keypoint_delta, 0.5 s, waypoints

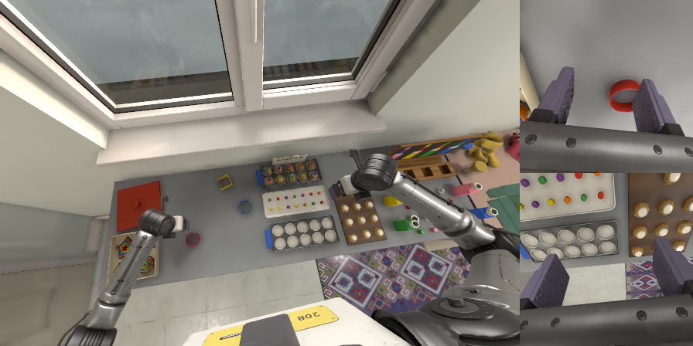R 301 603 169, 0 100 0, 98 0 20, 94. L -338 773 62, 0 100 0, 99 0 12, 66. Head -12 69. Camera 838, 0 93 36, 100 0 0

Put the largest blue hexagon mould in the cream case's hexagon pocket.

R500500500500500500500500500 L690509569498499469503500531 E499500
